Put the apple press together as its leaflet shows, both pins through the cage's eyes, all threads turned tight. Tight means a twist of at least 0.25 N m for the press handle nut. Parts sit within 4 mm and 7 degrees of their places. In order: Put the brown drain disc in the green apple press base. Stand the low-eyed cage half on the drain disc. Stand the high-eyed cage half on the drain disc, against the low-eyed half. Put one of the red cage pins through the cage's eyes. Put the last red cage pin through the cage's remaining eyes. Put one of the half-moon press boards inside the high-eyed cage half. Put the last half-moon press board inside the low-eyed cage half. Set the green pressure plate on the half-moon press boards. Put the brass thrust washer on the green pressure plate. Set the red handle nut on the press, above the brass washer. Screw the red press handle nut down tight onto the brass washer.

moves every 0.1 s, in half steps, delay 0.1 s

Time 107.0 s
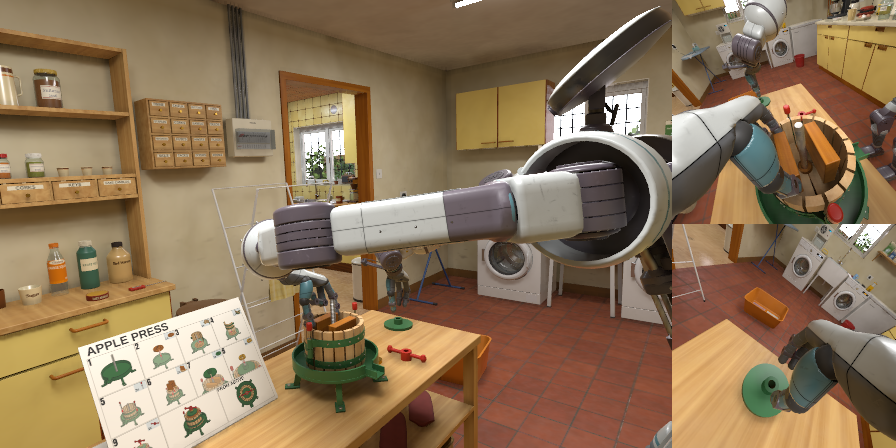C508 R553636644500600500555500583051t522522653i534594655m509594654e639529612 L486609545527594479435502424058t522495653i521388654m509445579e486532437

R498536500t500505500i500495500m500495500 Lt499500500i500500501
R500550500502500498500t500505500i500495500m500495500 Lt500501500i500499500
R500548500t500505500i500495500m500495500 L498498500
R498542498t500504500i500495500m500495500 L498482500t500501500i500499500
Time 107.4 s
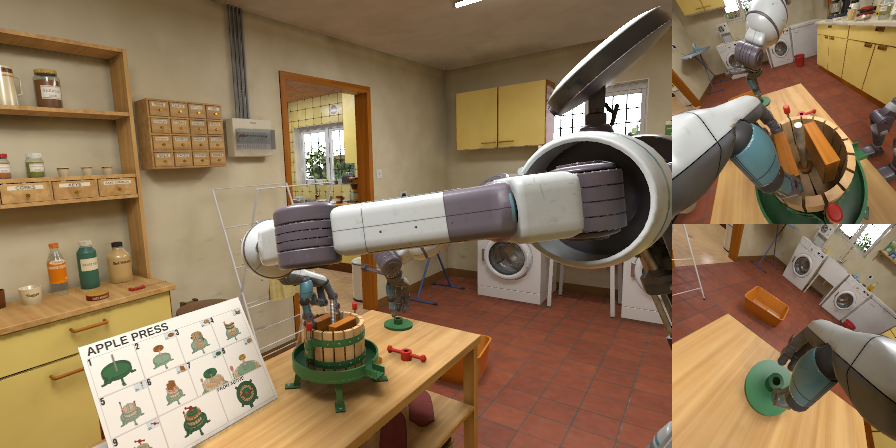C508 R553643644500600500555500583043t522526653i534589655m509589654e637533611 L486609545527594479435502424059t522495653i521387655m509445579e486532437

R498530500t500504500i500495500m500495500 L500462500t500502500i500499500
R500514502t500505500i500495500m500495500 L500446500t499506500i500496500m500500501
Rt500505500i500495500m500495500 L502448500i500497500m500501507e498474496
Rt500505500i500495500m500495500 L502468500t499503500m500500507
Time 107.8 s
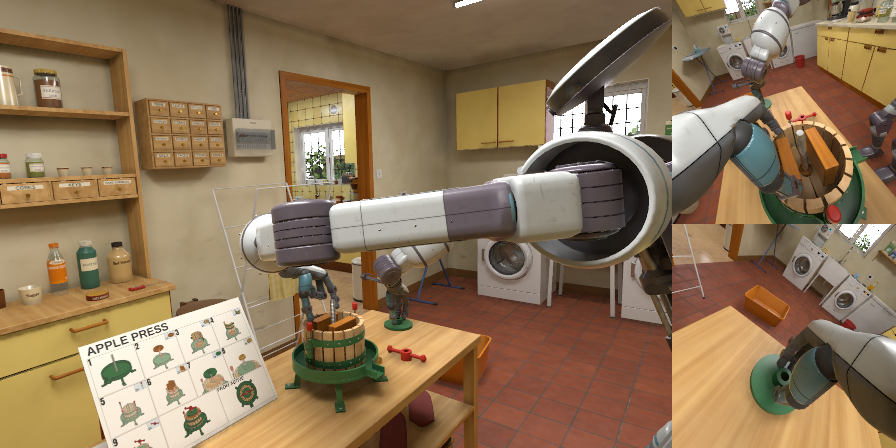C508 R552650644501600500555499583032t522531654i534583655m509583654e635537610 L486602545527594480435502424063t522498653i521384655m509445579e485530436

Rt500501500i500499500m500499500 Li500501500m500500507
Rt500513496i499494498m500495497 Lm500500507
Rt502526492i498488496m500489495 Lm500500506
Rt503534487i498483494m499484493 Lm500500504
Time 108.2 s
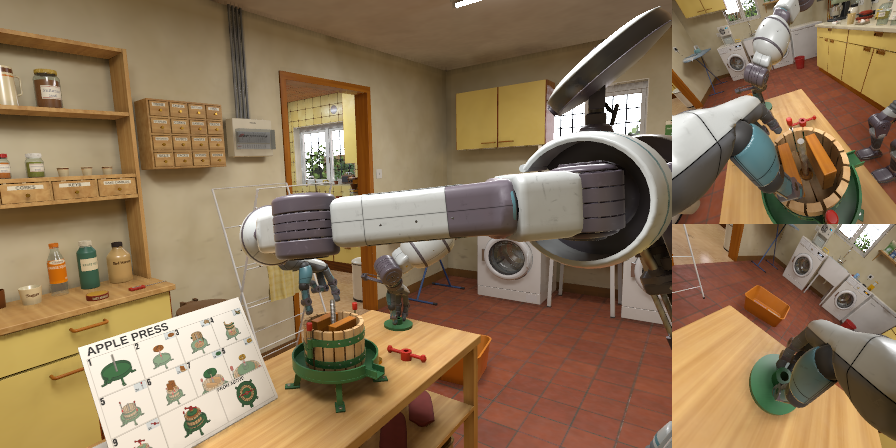C508 R553650644500600501555499583027t522534653i534581655m509581654e635537610 L486598545527594479435502424066t522501653i521383654m509446588e485527435

hold
Rt504533488i497483495m499483494 Lm500500501
hold
hold
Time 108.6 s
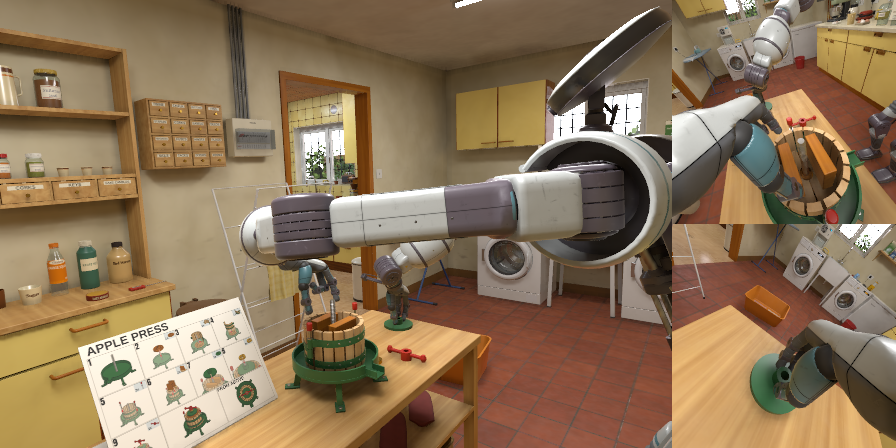C508 R553650644500600501555499583024t522536653i534580654m508580654e635537610 L486598545527594479435502424066t521501653i521383655m509446592e485527435

hold
Li500499500m500500501
Lt500503500i503496500m499499514
Lt500507499i507492500m498488538
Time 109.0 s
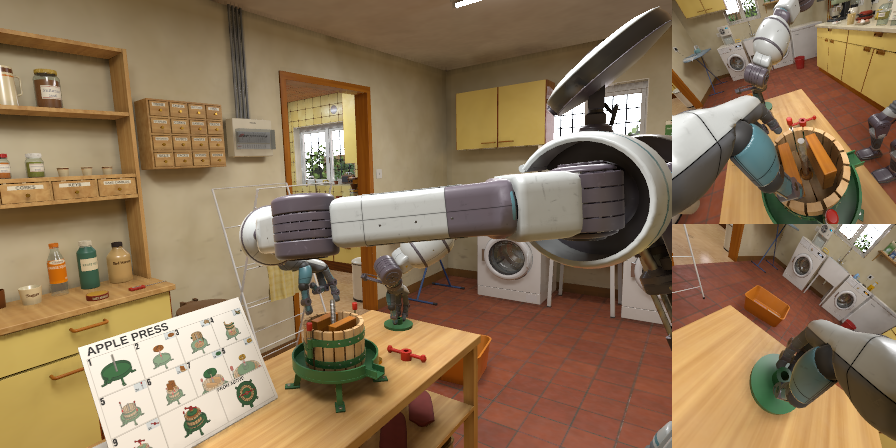C508 R553650644500600501555499583024t522536653i534580655m508580654e635537610 L486598545528594479435502424067t521501653i522383655m509446594e485527435

Lt500511499i508489499m499453555
Lt500510498i508492499m501429544
Li506495499m502448522
Lt500501500m502471502
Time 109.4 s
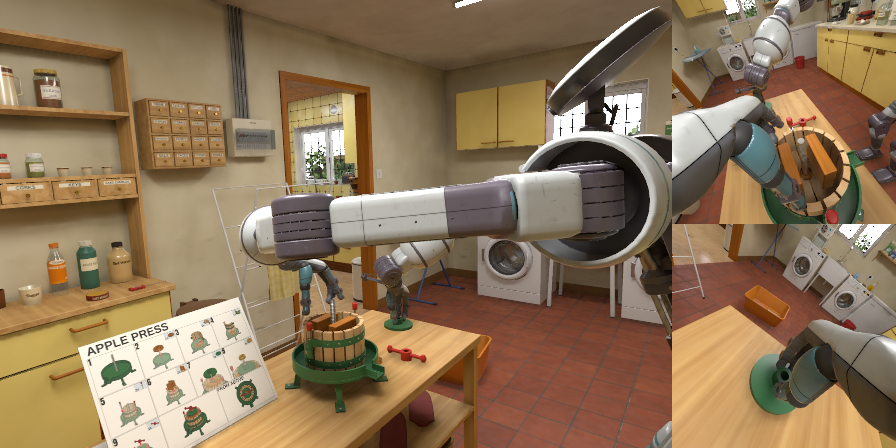C508 R553650644500600501555499583024t522536653i534580655m508580654e635537610 L486598545527594479435502424113t521514652i531371654m508390654e485527435

Lm501487499
hold
hold
hold
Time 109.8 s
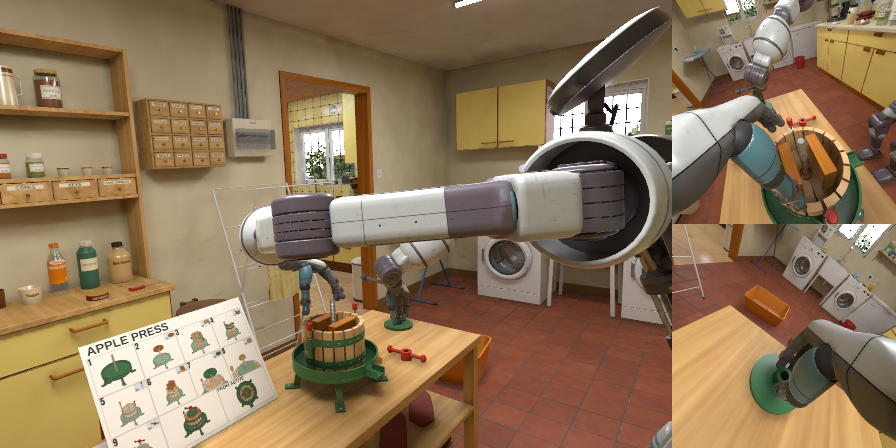C508 R553650644500600501555499583024t523536653i534580655m508580654e635537610 L486598545528594479435502424119t521513652i534370653m509370654e485527435

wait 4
Rt502533488i498482494m500485493
hold
hold
Rt500526491i497486495m500488495
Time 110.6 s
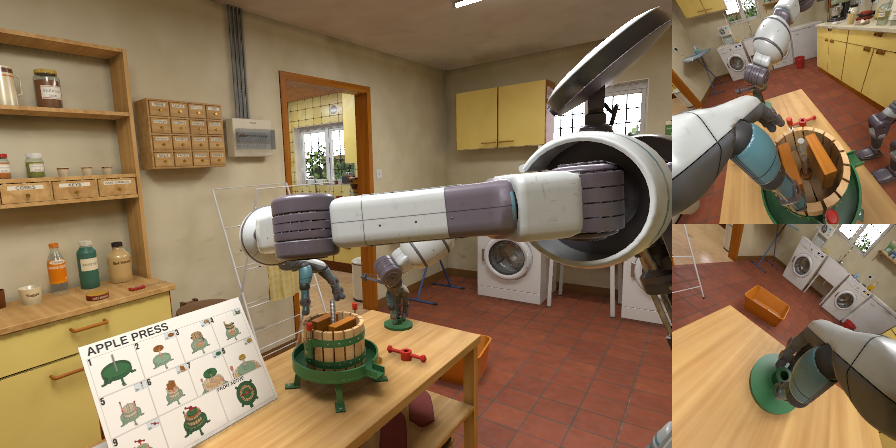C508 R553650644500600501555499583023t523536653i535579655m509580654e635537610 L486598545528594479435502424119t521513652i534370653m509370654e485527435

Rt500523493i497488496m500489496
hold
hold
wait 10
R500476498 L494478498
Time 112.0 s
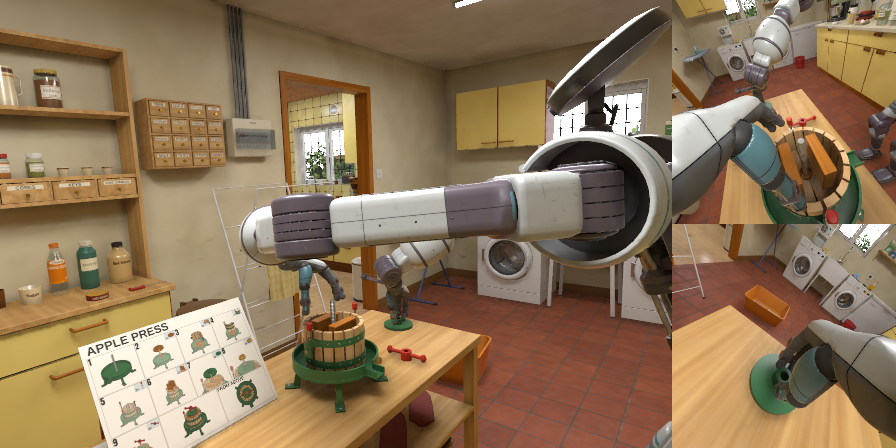C508 R553650644500600501555499583024t522535653i534579654m509580654e635537610 L486598545528594479435502424119t521513652i534370653m509370654e485527435

R496452494500498500500 L480462491502500504500
R489420483500492502500t501525492m499488495 L451464473505500510500
R482400467500484500500t502529490i497486495m499486494e511432511 L422484456509500513500e500486464
R476390457500478500500t502532489i497484495m499485494e510426509 L405494447513500515500e500490462
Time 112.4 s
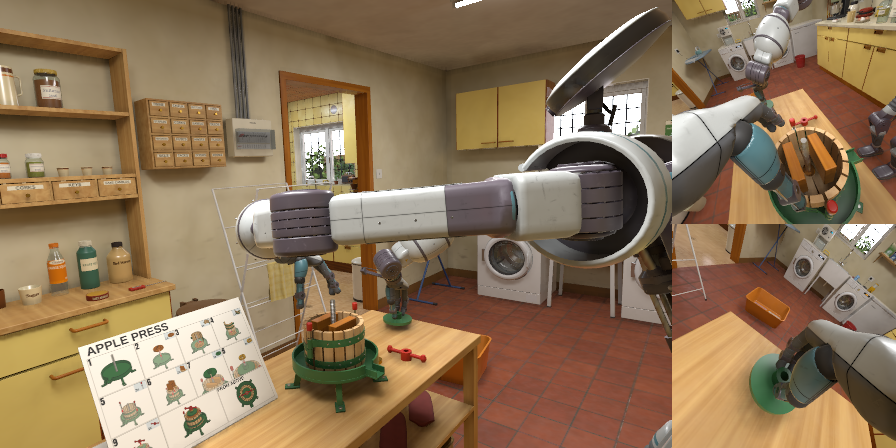C508 R552642643500600500553500585024t522535653i534579654m509580654e637532611 L481593543524595481435501424119t521513652i534370653m509370654e485525433

R472390454500476500500t503533488i497483494m500484493e512428505 L397498446513500517500e502496462
R472394454498476500500e510432503 L397502446513500519500e502500464
R474394455498476498500e508434500 L401502448513500519500e502500468
R474392455498476498500e508434498 L406500453511500519500e501500474
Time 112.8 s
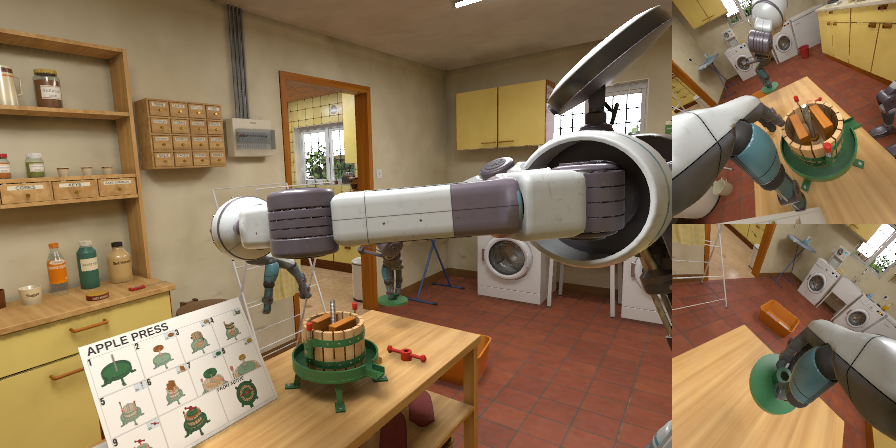C508 R546619633500600501538499593024t522536653i534579654m509580654e640516613 L459592533513599491435502424119t521513652i534370653m509370654e485524425

R473390452500474500500e508434496 L416498457511500517500e501500480
R469396448500472500500e506438494 L438498467507500512500e501500488
R465404440498468500500e502444492 L459498478506500508500e500500492
R460418430498462500500e499452490 L480500491
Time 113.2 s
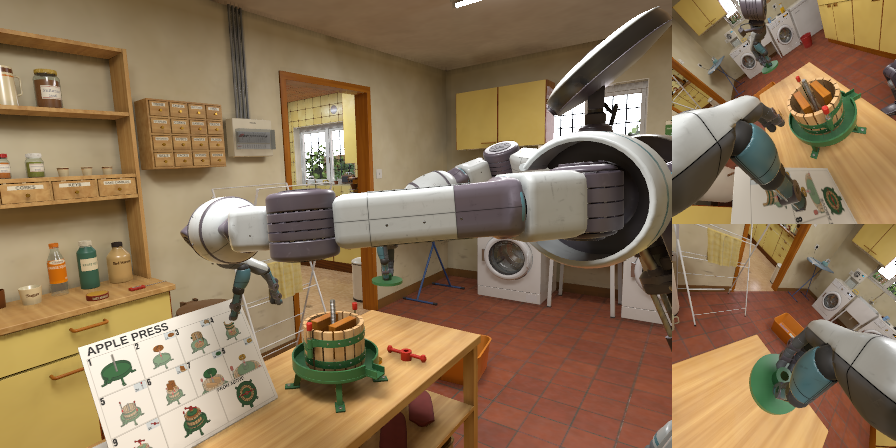C508 R540597623500600501519499598024t522536653i534579654m509580654e642503612 L440592524503600499435501424119t521514652i534370653m509370654e485525420

R454432419498456500500e491460487
R447452409500452500500e483466485
R443470403500448500500e477478485
R443484401498446500500e475490487
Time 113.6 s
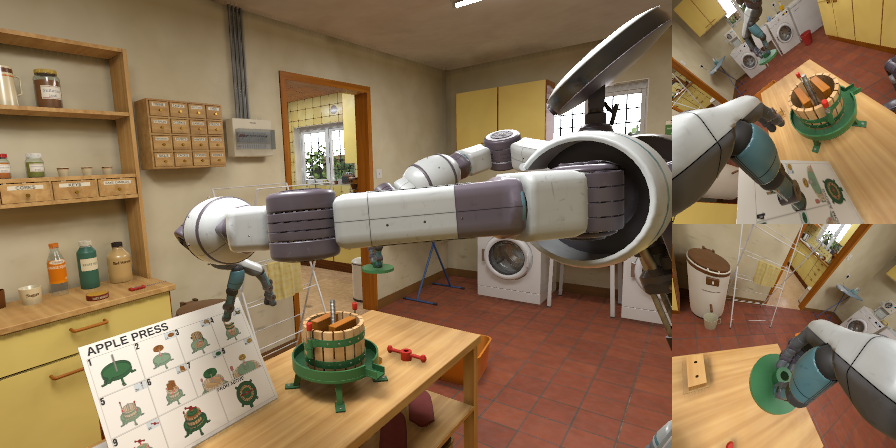C508 R530583606500600501487499599024t522536653i534579654m509580654e640494609 L438592523501600500434501424119t521514652i534370653m509370654e486524420

R441490401498446500500e473494486 L500498498
R443498399498446500500e471500486
R443494399500444502500e467504484
R443496399500444502500e467506484
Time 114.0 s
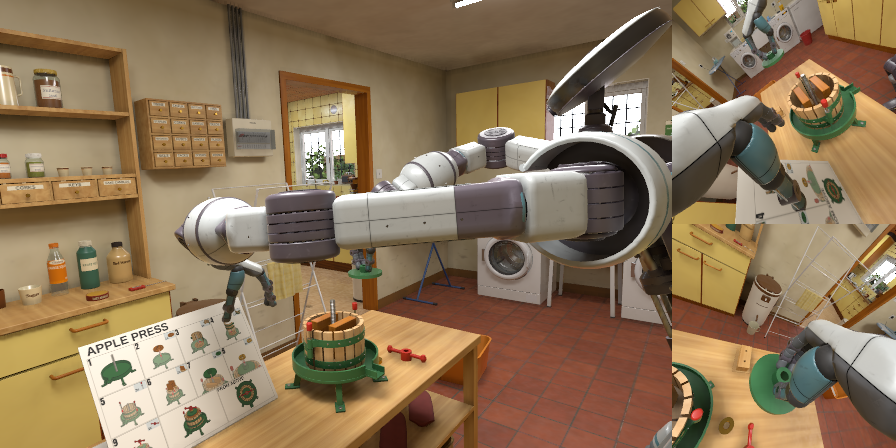C508 R518582585501600501449500586024t522536653i534579654m509580654e633493606 L438593523501600500434500424119t521514652i534370653m509370654e486525420

R443500401498446502500e463508482
R445496409498450502500e465508482
R450494419498456502500e467508482
R465498438498466502500e477504487
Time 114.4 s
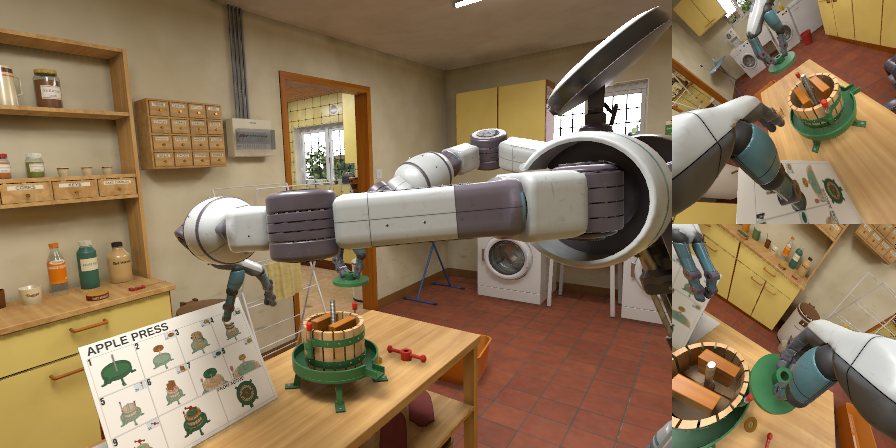C508 R506582564501600501420500560024t522536653i534580654m509580654e624494602 L438592523501600500434500424119t521514652i534370653m509370654e486524420

R478496461498478502500
R489494481498488502500
hold
hold
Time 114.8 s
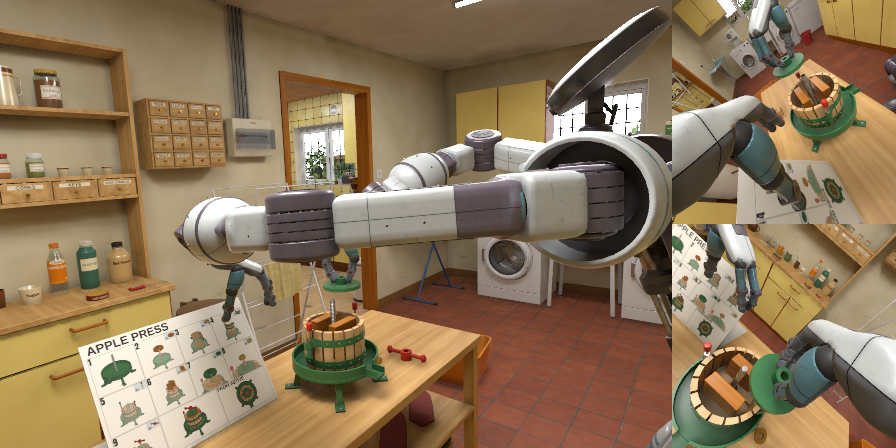C508 R500582554500600501410500543024t522536653i534580654m509580654e620494599 L438592523501600500435500424119t521514652i534370653m509370654e486524420

hold
hold
hold
hold
hold
